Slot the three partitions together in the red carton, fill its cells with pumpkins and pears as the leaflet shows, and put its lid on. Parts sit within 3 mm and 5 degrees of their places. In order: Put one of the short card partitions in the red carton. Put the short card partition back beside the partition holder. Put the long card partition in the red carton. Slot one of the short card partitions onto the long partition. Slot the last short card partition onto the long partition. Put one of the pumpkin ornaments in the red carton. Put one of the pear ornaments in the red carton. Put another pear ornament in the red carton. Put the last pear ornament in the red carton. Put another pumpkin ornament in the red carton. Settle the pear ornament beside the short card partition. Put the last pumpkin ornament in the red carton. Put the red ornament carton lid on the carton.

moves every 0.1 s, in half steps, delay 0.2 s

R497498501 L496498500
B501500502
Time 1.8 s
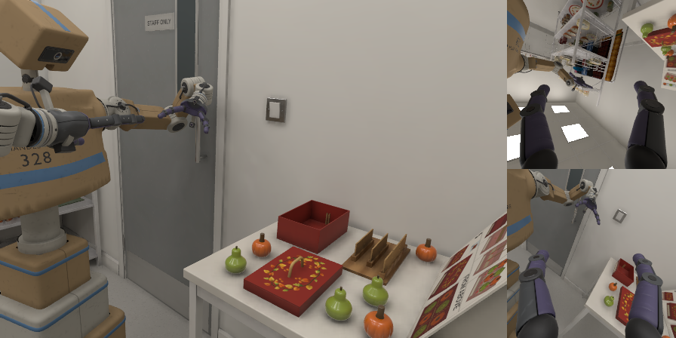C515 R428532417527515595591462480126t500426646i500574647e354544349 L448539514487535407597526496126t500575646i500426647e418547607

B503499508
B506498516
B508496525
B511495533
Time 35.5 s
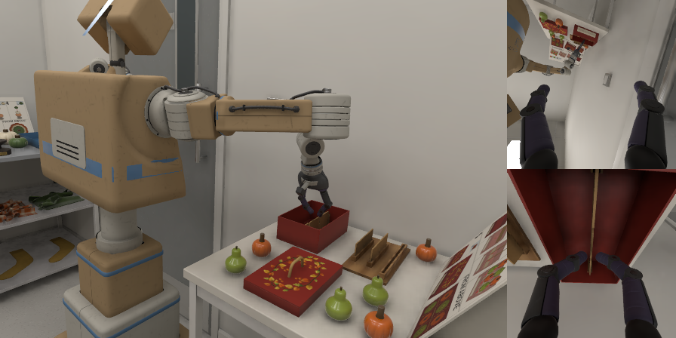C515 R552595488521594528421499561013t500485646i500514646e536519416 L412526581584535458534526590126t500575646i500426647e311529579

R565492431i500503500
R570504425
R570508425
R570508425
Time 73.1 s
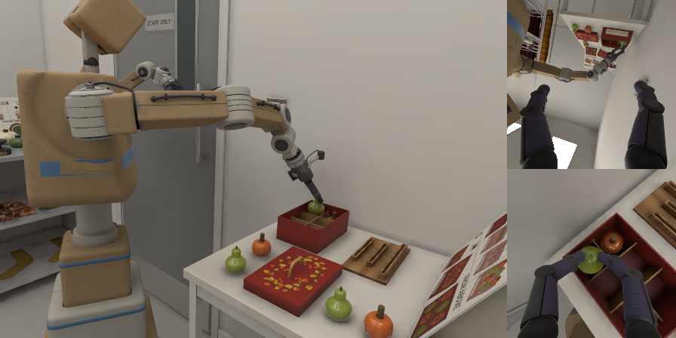C515 R557594504555581520517512402016t500482646i500515647e488520446 L438526574557535425571526566126t500575646i500426647e347529618

R498528496
R498514496
Rt500507498i500491497
Rt500502499i500497499
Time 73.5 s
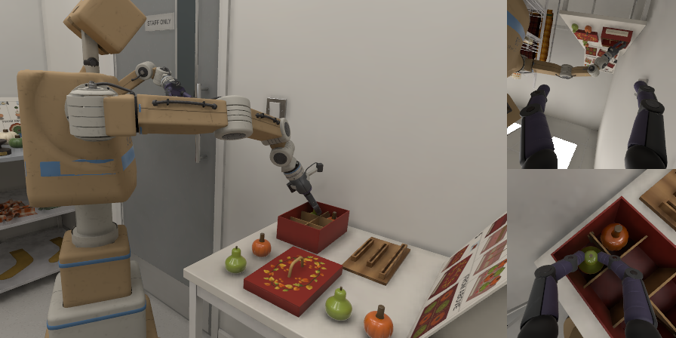C515 R557602504555581520518512402016t500482646i500515647e488527447 L438526574557535425571526566126t500575646i500426647e347529618

Rt500499500i500501500
Rt500497500i500503500
hold
hold
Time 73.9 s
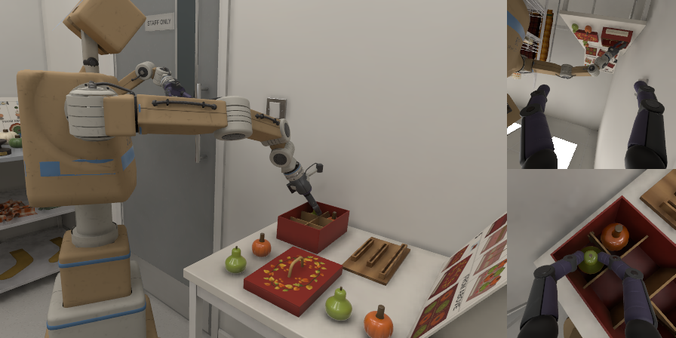C515 R557602504555581520518512402019t500481646i500516647e488527447 L438526574557535425571526566126t500575646i500426647e347529618

hold
hold
hold
hold
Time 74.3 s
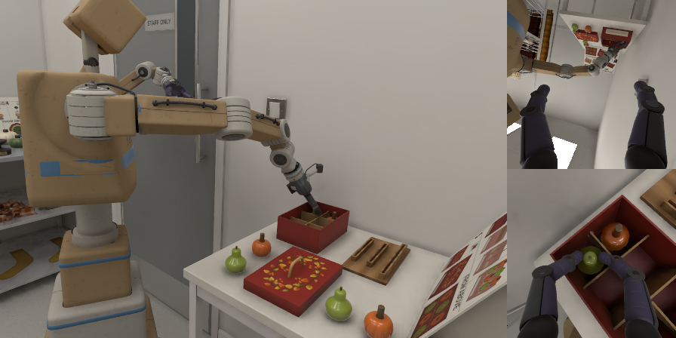C515 R557603504555581520518512402023t500479646i500518647e488527447 L438526574557535425571526566126t500575646i500426647e347529618

hold
R498478496
R496456495
R495432488
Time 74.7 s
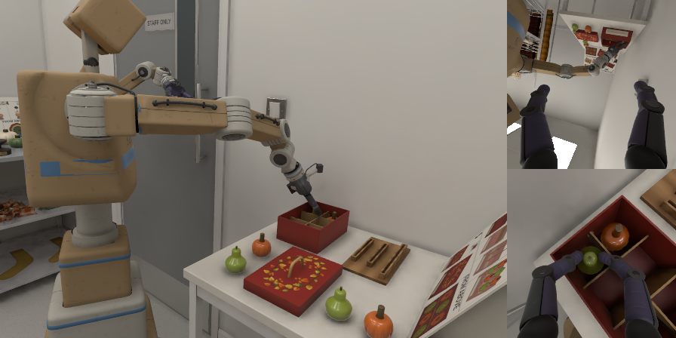C515 R557601504555581520518512402023t500479646i500518647e488526447 L438526574557535425571526566126t500575646i500426647e347529618

R497426473499502502500t500496500i500507500
R494442441498506503500
R491470410497508505500
R490488391495508504500
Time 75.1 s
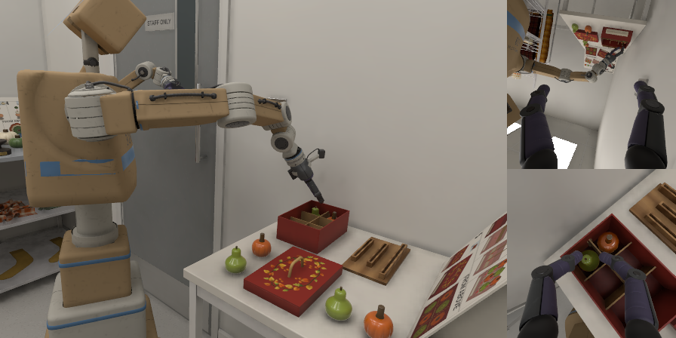C515 R556588499555581519516512402030t500476646i500523647e490517440 L438526574557535425571526566126t500575646i500426647e347529618

R490500388495510504500t500499500
R490504388497510505500e506488421
R490504388497510505500
R490504391494510506500
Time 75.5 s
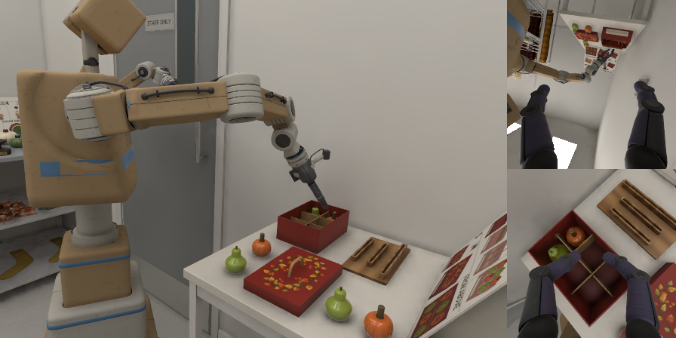C515 R555588476554583513509510401034t500475646i500525647e493513420 L438526574557535425571526566126t500575646i500426647e347529618

R490504388494510506500
R490504391497510505500
R490504391497510505500
R490504388495510504500
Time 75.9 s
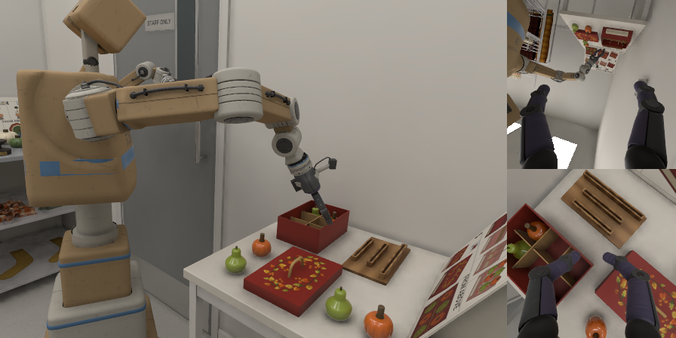C515 R553589453552585507502507400034t500474646i500525647e491512403 L438526574557535425571526566126t500575646i500426647e347529618

R490504388495508504500
R490504388497510505500
R490502391497510505500
R490502391497510505500
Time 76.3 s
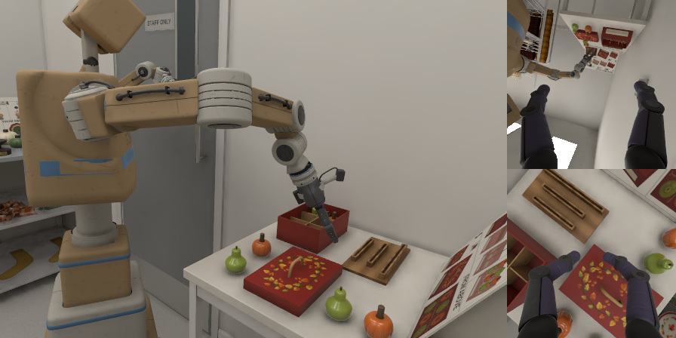C515 R551590430550587501495505400034t500474646i500525647e486513387 L438526574557535425571526566126t500575646i500426647e347529618

R492502392497510505500
R491504394495510504500
R490504405495508504500e472504464
R492502424498506503500e480500475
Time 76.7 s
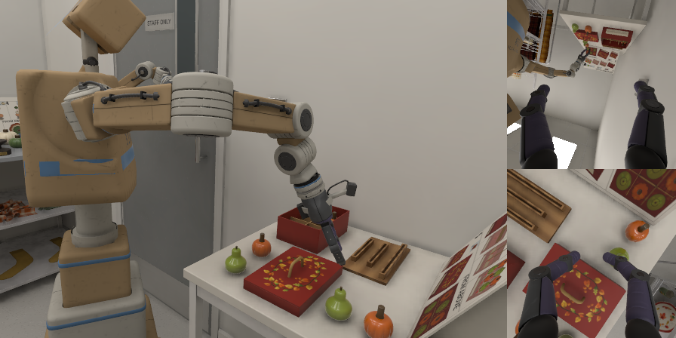C515 R550591407546589496488502401034t500474646i500525647e479515375 L438526574557535425571526566126t500575646i500426647e347529618

R495498449498504503500
R495498472
R498498492498502499500
hold
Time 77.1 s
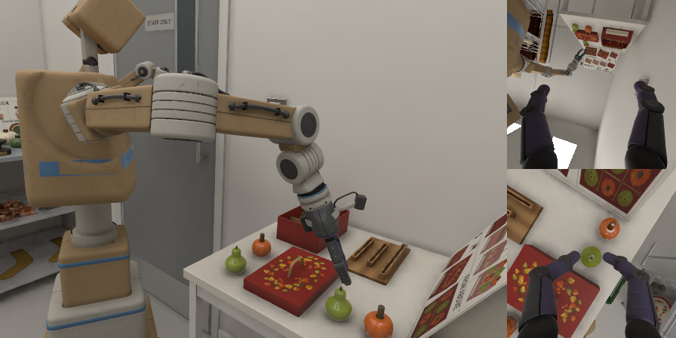C515 R549592395544590494485501401034t500474646i500525647e475516371 L438526574557535425571526566126t500575646i500426647e347529618

R497496501
R497498501
R496512502
R493526505
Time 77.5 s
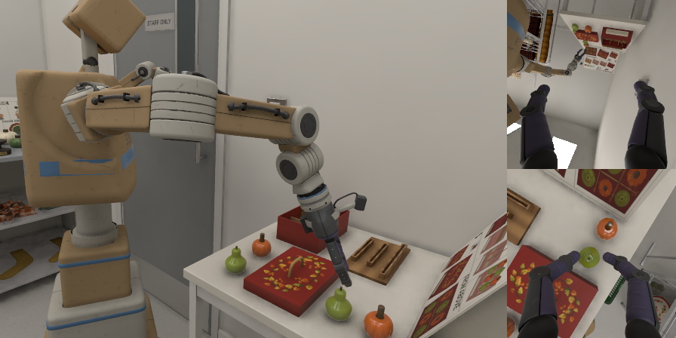C515 R549592395544589493484500401034t500474646i500525647e475516370 L438526574557535425571526566126t500575646i500426647e347529618

R492534507
R495534504500500500500t500505500i500495500
R496532502
R497528501t500505500i500495500
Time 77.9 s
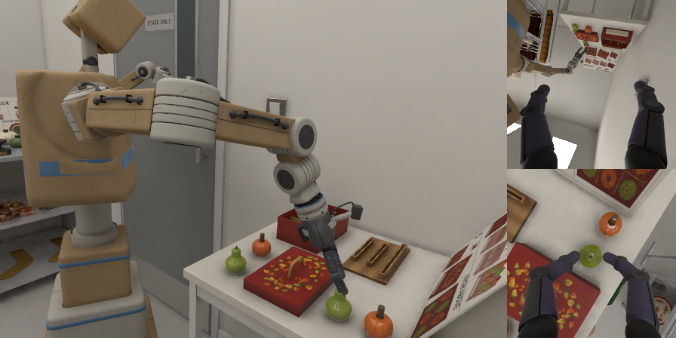C515 R548598396544589493484500401034t500475646i500525647e475517371 L438526574557535425571526566126t500575646i500426647e347529618

R498516499t500505500i500495500
R498502499t500505500i500495500
Rt500505500i500495500
Rt500501500i500499500
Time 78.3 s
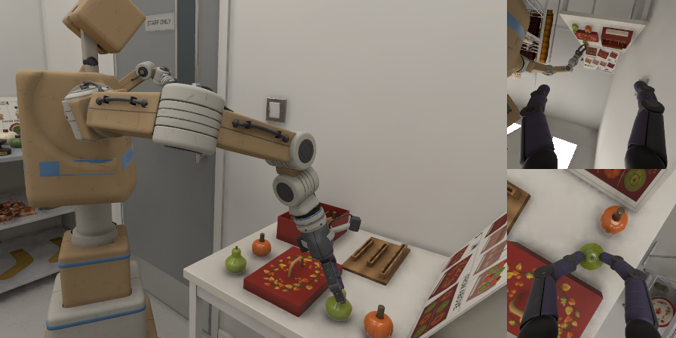C515 R548603396544589493484500401020t500482646i500518647e476520371 L438526574557535425571526566126t500575646i500426647e347529618

Rt500503499i500494498
R498498499t500507497i500489496
Rt500509496i500486494
Ri500487495
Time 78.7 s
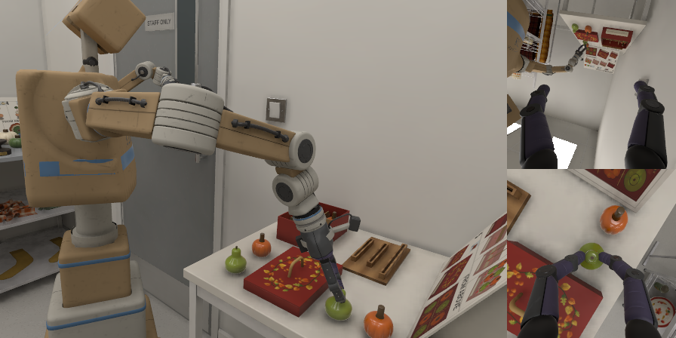C515 R548603396544589493484500401017t500483646i500517647e476520371 L438526574557535425571526566126t500575646i500426647e347529618

R496498502t500509497i500486495
Ri500487495
hold
hold
R497478501
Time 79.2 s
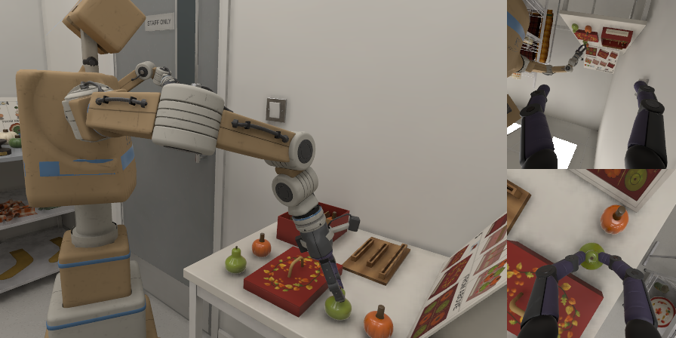C515 R548603396544589493484500401016t500484646i500516646e476520371 L438526574557535425571526566126t500575646i500426647e347529618

R497456501
R499432502
R500418504
R502414517499498502500
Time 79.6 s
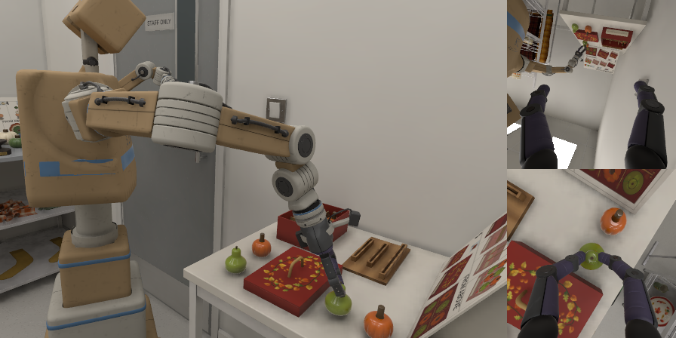C515 R548599396544589493484500401016t500484646i500516646e476518371 L438526574557535425571526566126t500575646i500426647e347529618

R503422536499496502500
R508444567498492499500
R510470591498488499500e536470557
R510490604497486501500e539474568
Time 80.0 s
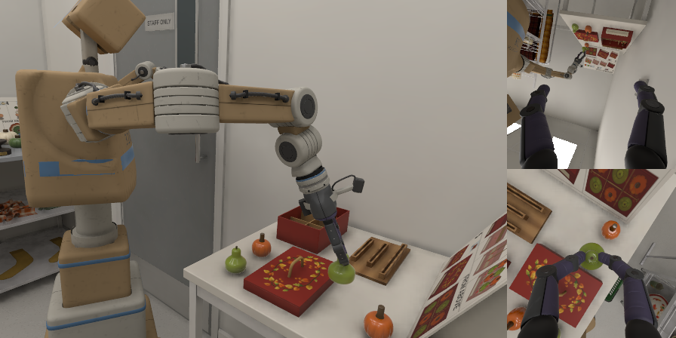C515 R549581402544589494486500401016t500484646i500516646e477511375 L438526574557535425571526566126t500575646i500426647e347529618

R511496605498486499500
R510500607500486500500
R511500605501486498500
R510502604501486498500
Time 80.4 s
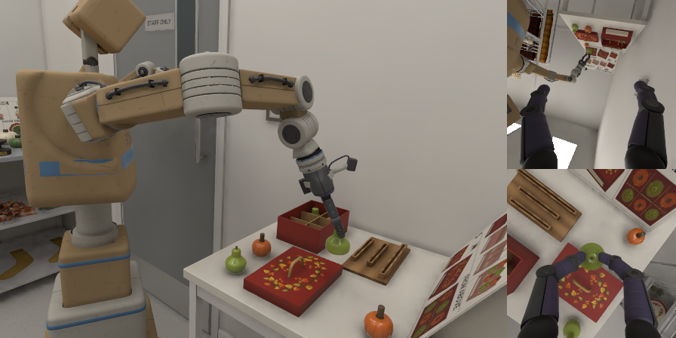C515 R551580421545589496495498400016t500484646i500516646e484507385 L438526574557535425571526566126t500575646i500426647e347529618

R510502607501486498500
R511500605498486499500
R511502603498486499500
R511500605501486498500
